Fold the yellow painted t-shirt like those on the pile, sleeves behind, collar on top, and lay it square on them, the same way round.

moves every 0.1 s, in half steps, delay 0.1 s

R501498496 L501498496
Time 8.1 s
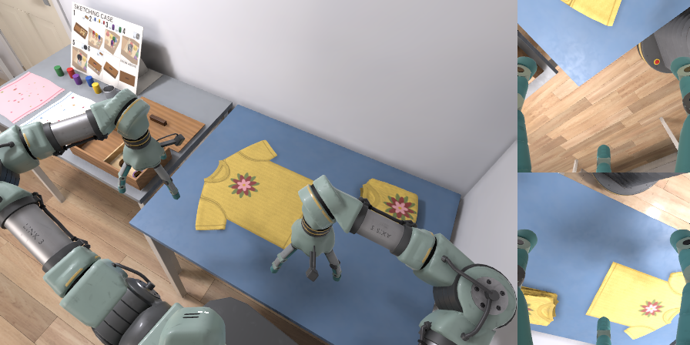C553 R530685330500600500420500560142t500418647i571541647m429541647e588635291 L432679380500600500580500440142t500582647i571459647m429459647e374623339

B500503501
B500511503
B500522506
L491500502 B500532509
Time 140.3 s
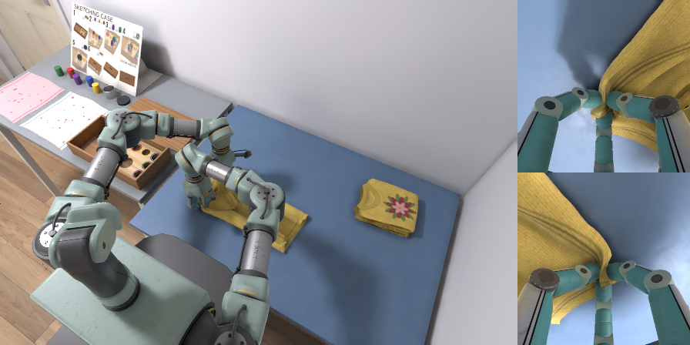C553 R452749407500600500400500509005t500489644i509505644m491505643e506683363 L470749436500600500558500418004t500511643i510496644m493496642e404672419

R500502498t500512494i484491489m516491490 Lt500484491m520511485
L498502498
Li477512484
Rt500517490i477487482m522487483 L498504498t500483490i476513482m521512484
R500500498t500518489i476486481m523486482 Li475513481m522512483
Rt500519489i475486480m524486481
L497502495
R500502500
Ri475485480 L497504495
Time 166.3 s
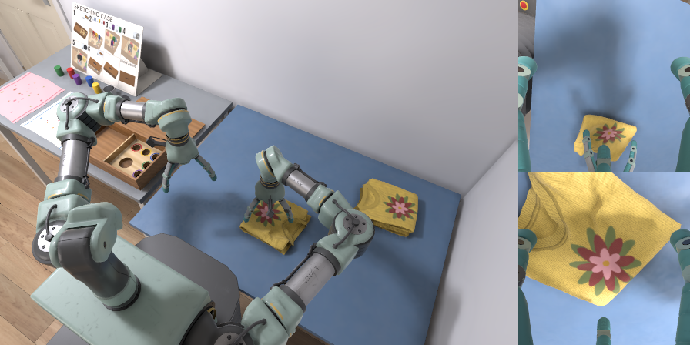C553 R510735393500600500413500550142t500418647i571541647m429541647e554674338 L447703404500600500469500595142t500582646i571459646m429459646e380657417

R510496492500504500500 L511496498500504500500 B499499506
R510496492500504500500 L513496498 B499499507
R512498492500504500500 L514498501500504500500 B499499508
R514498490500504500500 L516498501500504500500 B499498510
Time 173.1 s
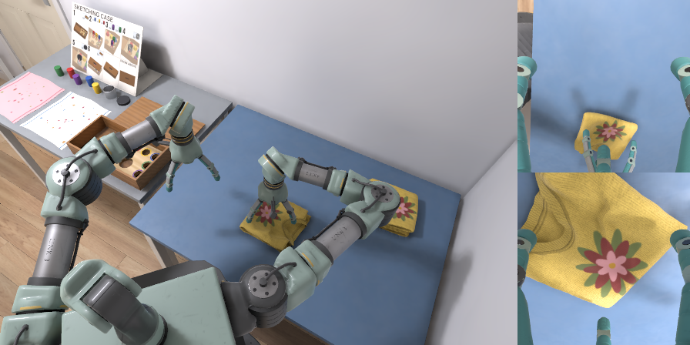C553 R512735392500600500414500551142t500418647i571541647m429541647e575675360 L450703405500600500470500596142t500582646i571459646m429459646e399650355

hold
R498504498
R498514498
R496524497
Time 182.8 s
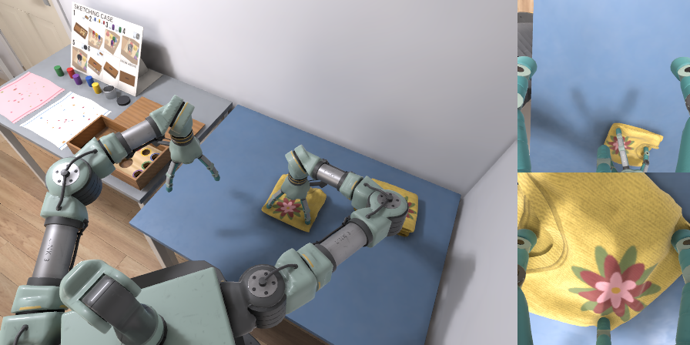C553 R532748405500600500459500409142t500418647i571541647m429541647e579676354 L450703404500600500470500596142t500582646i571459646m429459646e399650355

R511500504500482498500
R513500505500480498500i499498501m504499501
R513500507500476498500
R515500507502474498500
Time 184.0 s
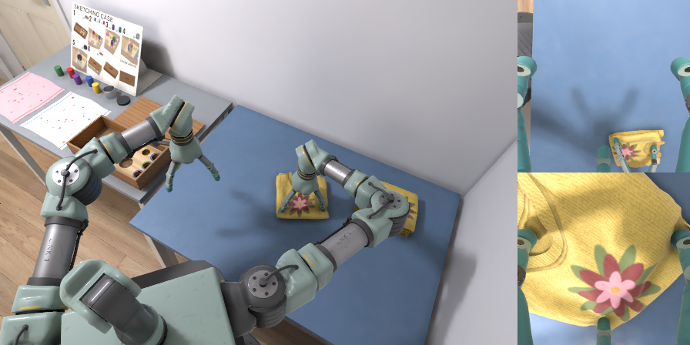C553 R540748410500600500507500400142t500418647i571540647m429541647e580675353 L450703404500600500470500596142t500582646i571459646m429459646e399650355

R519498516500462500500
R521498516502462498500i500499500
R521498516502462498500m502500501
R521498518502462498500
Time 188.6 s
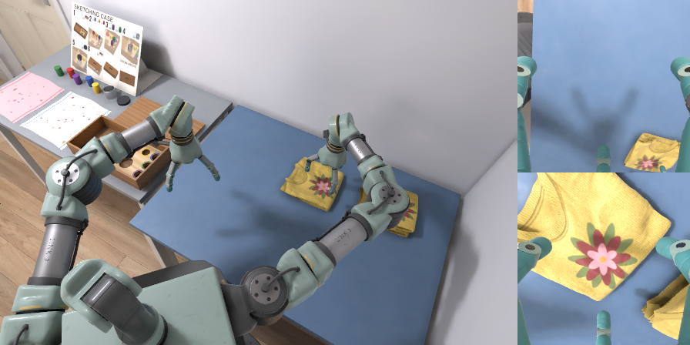C553 R561732426498600502593503463118t500434647i558533647m441534646e578671356 L450703405500600500470500596142t500582646i571459646m429459646e399650355

R508492491t500505500i496497500
R508492491t500502500i496497500m505497500
R510494492502500500500t500505500i495497500m505497500
R510494492502500502500t500504500i495498500m505497500
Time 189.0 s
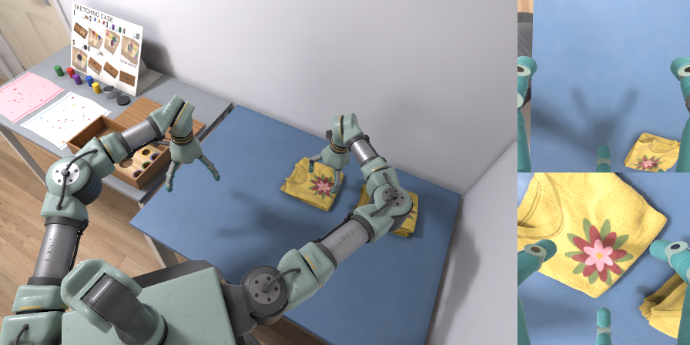C553 R563732425497600502593504464107t500438647i552530647m447531646e579671354 L450703404500600500470500596142t500582646i571459646m429459646e399650355

R510494492t500506500i495498500m505497500
R508494491t500507500i496498500m505497500
R508494491t500503500i492495500m508496500
R508494491502500502500t500499500i497498500m503498500
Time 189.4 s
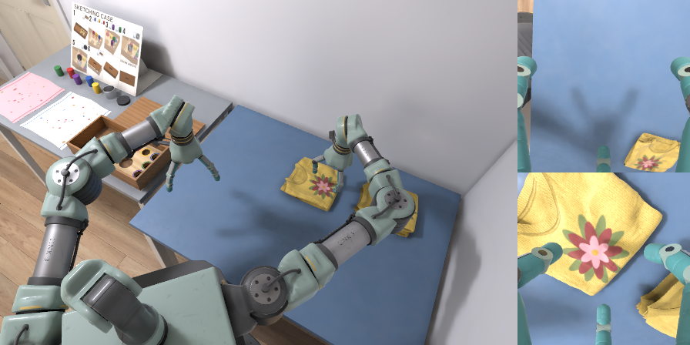C553 R565731424496600503593505464093t500445647i547527646m453527646e580671353 L450703404500600500470500596142t500582646i571459646m429459646e399650355

R510494492t500505500i496497500m505497500
R510494492t500503500i495497500m506497500
R509496494t500511499i485491498m515491498
R507496493502500500500t500504500i496498500m503498500
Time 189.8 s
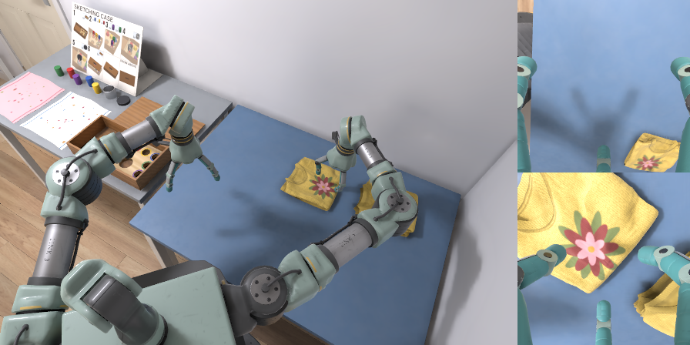C553 R567731423495600503593506464081t500448647i541523646m460524646e581671351 L450703404500600500470500596142t500582646i571459646m429459646e399650355

R507496493t500505500i498499500m502499500
R508496491502500502500t500505500i502501501m498501501
R508496491i498499501m502499501
R510496492t500505500
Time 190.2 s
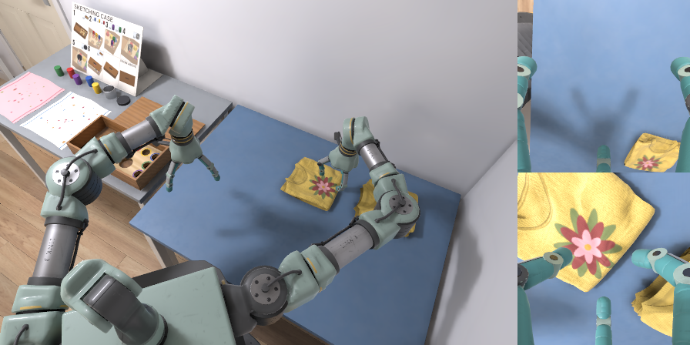C553 R568731422494600504593508464068t500457646i536521647m464521647e582671349 L450703405500600500470500596142t500582646i571459646m429459646e399650355

R507496493t500505500i496498500m504498500
R507496493t500505500i496498500m504498500
R507496493502500500500t500505500i495497500m505497500
R507496493t500505500
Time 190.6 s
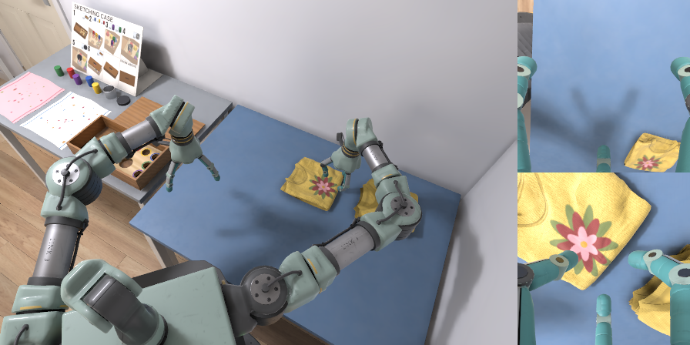C553 R570731421493600504593508464059t500462647i532519647m468519647e583671348 L450703405500600500470500596142t500582646i571459646m429459646e399650355

R505496493t500502500i496498499m503498499
R503496494500500502500t500509498i489494496m511494496
Rt500502500i499500500m501499500
Rt500504499i496497499m505497499
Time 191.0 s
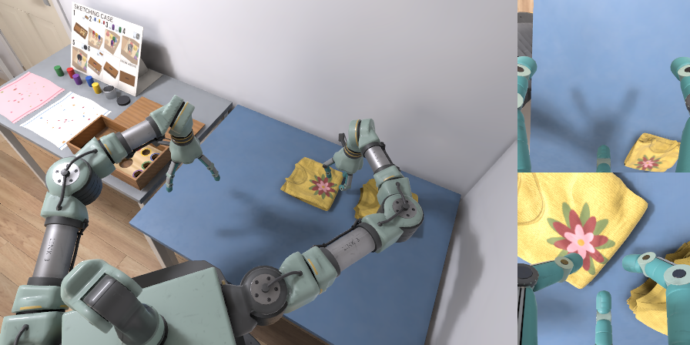C553 R571731421493600505593509464043t500469646i524514645m475514645e583671347 L450703404500600500470500596142t500582646i571459646m429459646e399650355

Rt500497501i505503502m495502502
hold
Rt500498501i504502501m496502501
R499502496500502500500
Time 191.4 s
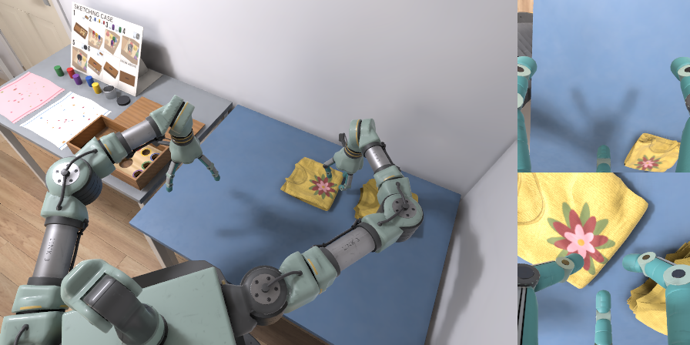C553 R571731421492600505593509464048t500467646i528516647m472516646e583671347 L450703405500600500470500596142t500582646i571459646m429459646e399650355

R499508496
R499516494500504500500
R501520494500506500500
R501522494500506500500
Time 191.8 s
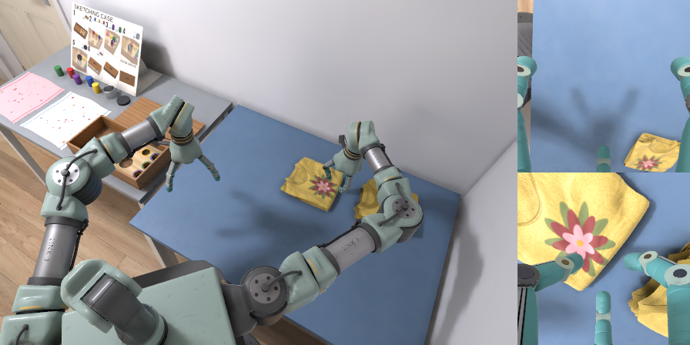C553 R571734420492600505592509461050t500467647i529516647m471516647e583672347 L450703405500600500470500596142t500582646i571459646m429459646e399650355

R501526492500506500500
R501528494500508500500
R501530494500508500500
R501528494
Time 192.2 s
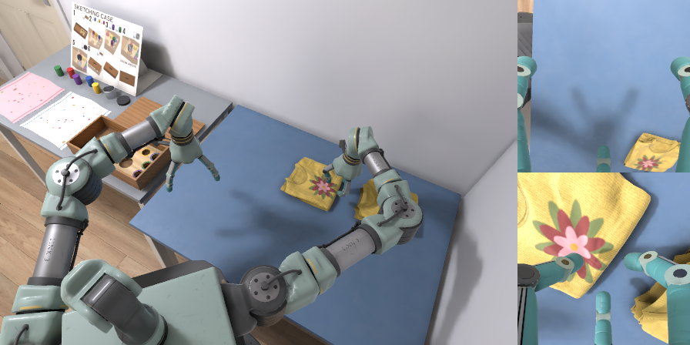C553 R572739420493600505590509457050t500467647i529516647m471516647e584673347 L450703404500600500470500596142t500582646i571459646m429459646e399650355

R499528494
R499526496
R499524496
R499520496
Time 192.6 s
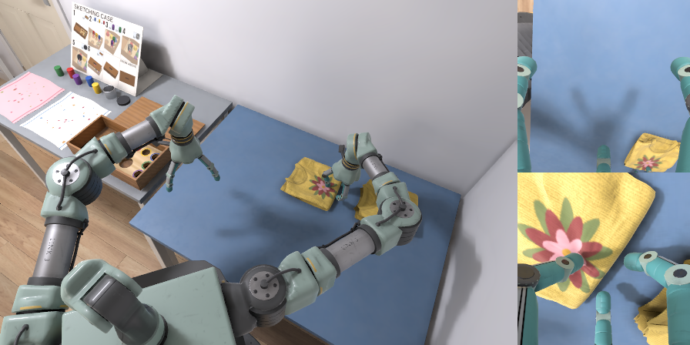C553 R572744419492600504590509456050t500467647i529516647m471516647e584674347 L450703405500600500470500596142t500582646i571459646m429459646e399650355

R500514498
R498508498
hold
hold
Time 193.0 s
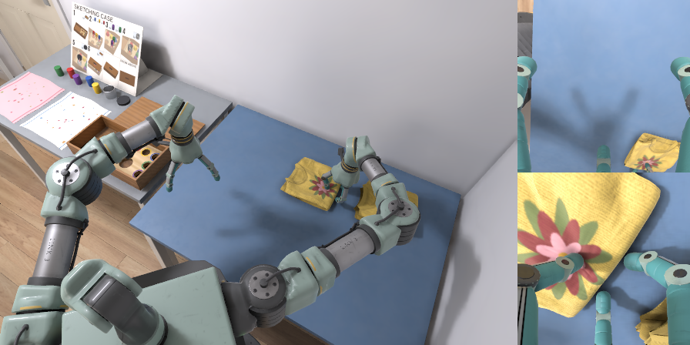C553 R572747419492600505590509456050t500467647i529516647m471516647e583674347 L450703405500600500470500596142t500582646i571459646m429459646e399650355

hold
hold
hold
R499494496
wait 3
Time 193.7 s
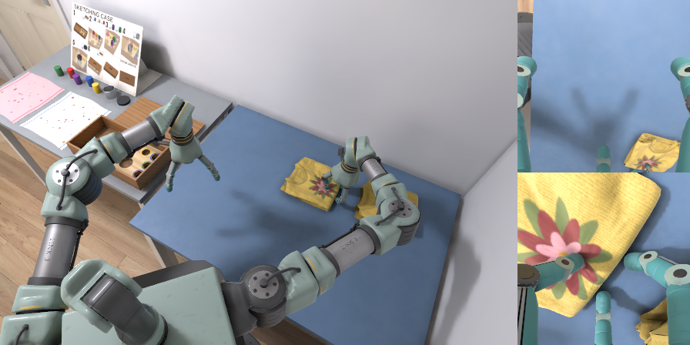C553 R572747419492600505590509456050t500467647i529516647m471516647e583674347 L450703404500600500470500596142t500582646i571459646m429459646e399650355

hold
R498498498
R498500498
hold
R498500498
hold
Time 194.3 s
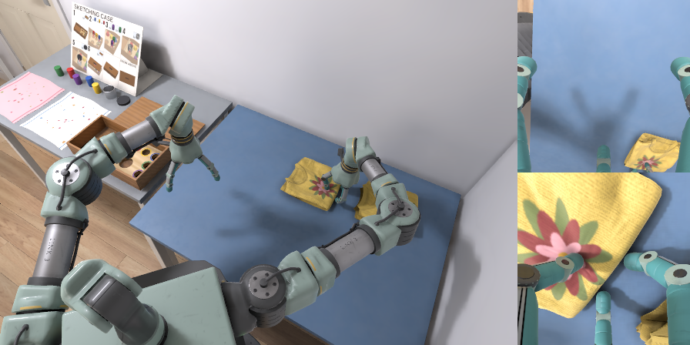C553 R572747419492600505590509457050t500467647i529516647m471516647e583674347 L450703405500600500470500596142t500582646i571459646m429459646e399650355

R498500498
hold
R498500498
R498500498
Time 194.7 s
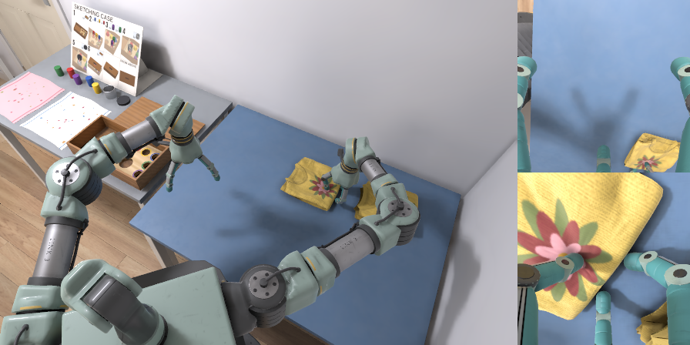C553 R572748419492600505590509456050t500467647i529516647m471516647e583674347 L450703405500600500470500596142t500582646i571459646m429459646e399650355

R498502498
hold
R498500498
R499500496
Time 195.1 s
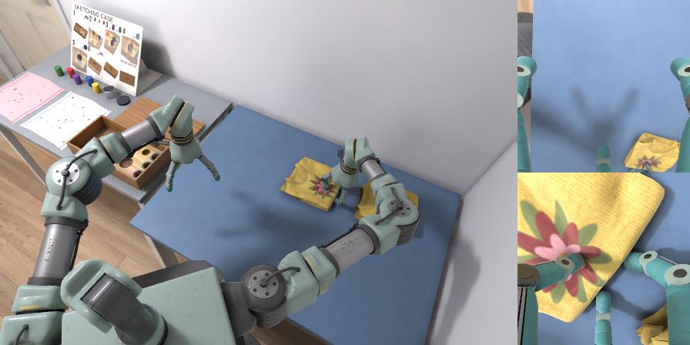C553 R572749419492600505590509457050t500467647i529516647m471516646e583675347 L450703404500600500470500596142t500582646i571459646m429459646e399650355

Rt500501500i499500500m501500500
Rt500505499i494497499m505497499
R498500498t500510497i488493496m512494496
Rt500517494i479488491m521488491
R498500498t500519492i477487488m523487488
Rt500511496i487493494m513493494
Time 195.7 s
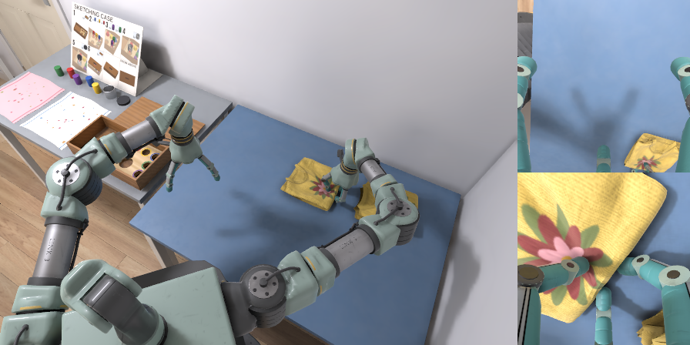C553 R572749419492600505590509457026t500477644i517510643m482510643e583675347 L450703405500600500470500596142t500582646i571459646m429459646e399650355

R498498498t500502501i499499502m501499502
R498498498t500498504i505503506m494503506
R498500498t500497503i506503505m493503505
Rt500499502i504502503m496502504
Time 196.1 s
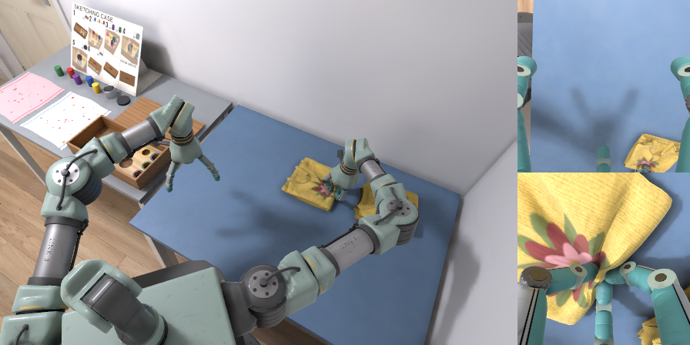C553 R572749419492600505590509457007t500485643i509505641m491505640e583675348 L450703404500600500470500596142t500582646i571459646m429459646e399650355

Rt500501502i501500502m499500503
R498502498t500500502i501500502m500500502
Rt500498502i501500502m499500501
Rt500498502
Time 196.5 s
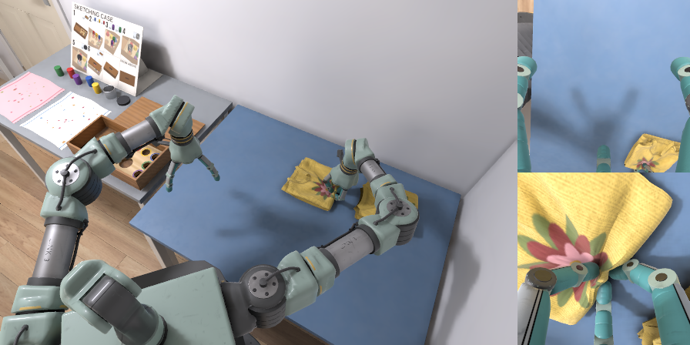C553 R572749419492600505590509457012t500486644i512507644m488507645e583675348 L450703404500600500470500596142t500582646i571459646m429459646e399650355

R500502498t500497502i501501501m499501501
Rt500495502i504502501m497502501
Rt500490502i508505501m493504501 L498498498
Rt500487502i510506501m490506501
R499502496t500488502i510506502m490506502
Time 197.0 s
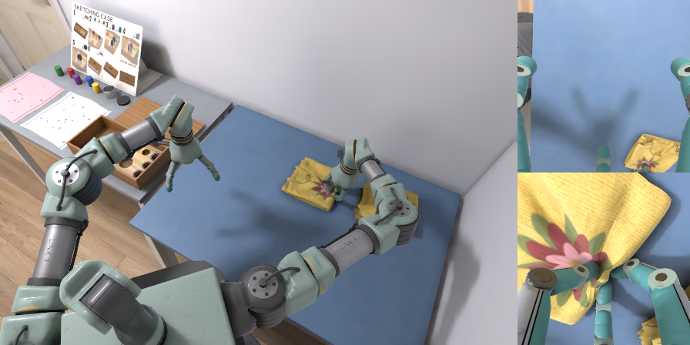C553 R572749419492600505590509456016t500485645i514508645m486508645e583675348 L450703404500600500470500596142t500582646i571459646m429459646e399650355

R499500496t500489502i509505502m491505502
Rt500492502i508505502m492505502
Rt500494501i507504501m492505502
Rt500500501i502501502m497502502
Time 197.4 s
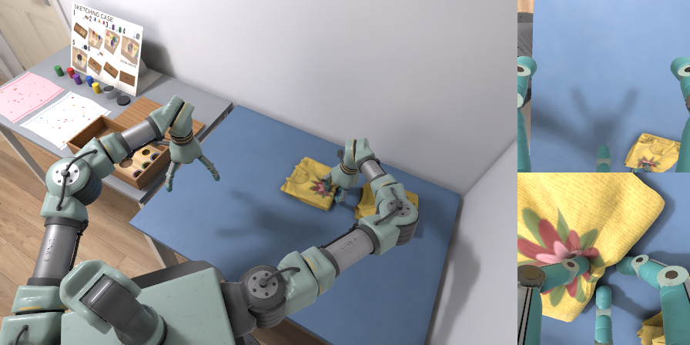C553 R572749419492600505590509457035t500473646i522512646m479512645e583675348 L450703404500600500470500596142t500582646i571459646m429459646e399650355

Rt500506499i494497499m505497499
Rt500515495i483490493m516491493
Rt500523489i473484484m527485484
R498500498t500517492i479488488m521488488
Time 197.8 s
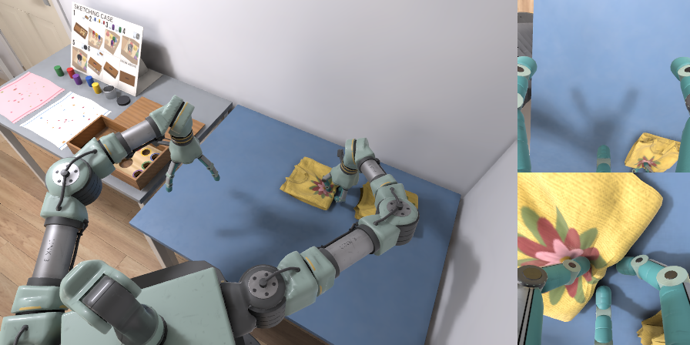C553 R572749419492600505590509457026t500477645i517510645m483510644e583675348 L450703404500600500470500596142t500582646i571459646m429459646e399650355

Rt500506498i493496497m507496498
Rt500502501i500499502m499499503
R498500498t500500502i503501503m497501504
Rt500499502i504502504m496502504
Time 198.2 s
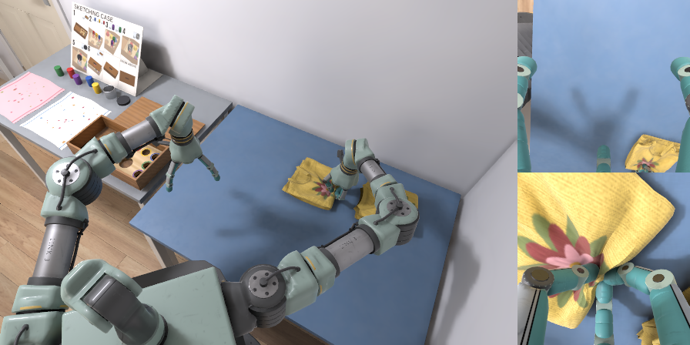C553 R572750419492600505590509457002t500486642i506504640m495504640e583675348 L450703405500600500470500596142t500582646i571459646m429459646e399650355

Rm496501503
Rt500498502i503501503m496501503
Rt500497502i503501502m497501502
Rm497501501
Rt500496502i503502501m496502501
Rt500494503i505503502m494503502
Rt500493503i507504502m494503502
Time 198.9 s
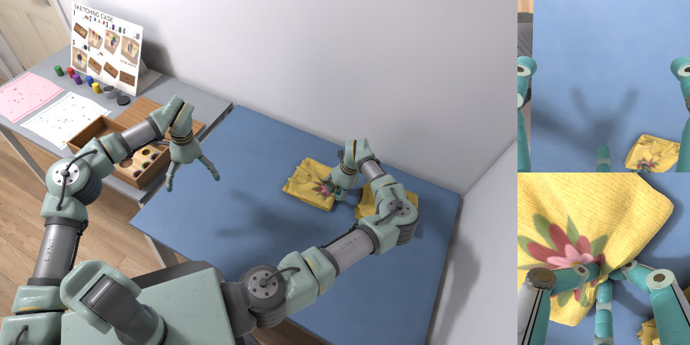C553 R572749419492600505590509456010t500487644i511507644m489507644e583675348 L450703404500600500470500596142t500582646i571459646m429459646e399650355

Rt500495503i505502502m496502502
Rt500495503i504502502m496502502
R498502498t500498503i501500502m499500502
Rt500504499i492495497m507496497
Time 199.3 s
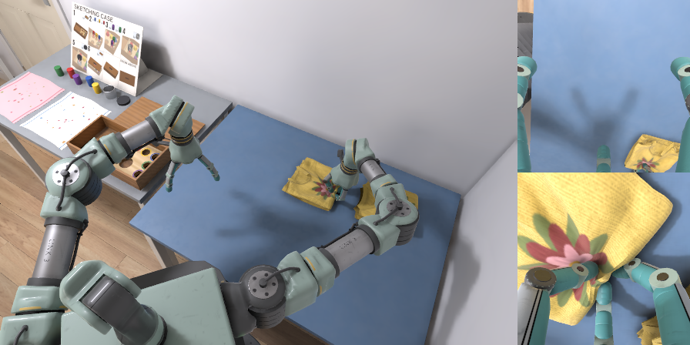C553 R572749419492600505590509456016t500485645i514508645m486508645e583675348 L450703404500600500470500596142t500582646i571459646m429459646e399650355

Rt500512494i482490490m518490490
Rt500515492i480488487m520488487
R501500496t500512494i485491490m515491490
Rt500513493i484491489m516490489
R501502496t500516492i481489486m519489486
